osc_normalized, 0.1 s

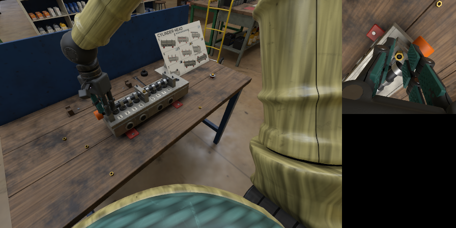R 600 48 174, 1 1 -100, 68 73 1, 24. Base. Camera 124 -31 571, 63 -26 -73, -38 -92 0

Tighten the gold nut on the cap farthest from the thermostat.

[0.001, -0.002, -0.001, -0.009, -0.005, 0.346, 0.57, 0.000, 0.000, 0.000]
